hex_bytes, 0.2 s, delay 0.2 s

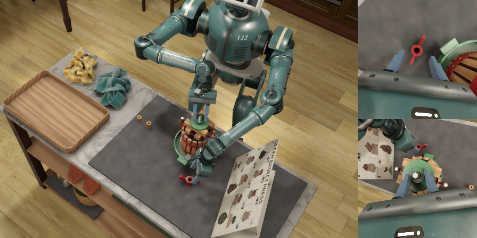R 137 1347 1020, -5 84 -53, -99 1 11, 34. L 120 1511 850, -33 94 -2, -4 1 100, 61. Base. Camera 1594, 3 80 60, 100 -4 0

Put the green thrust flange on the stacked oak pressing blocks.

8008008008008008009327EC7F98E280A8007E472C800800800
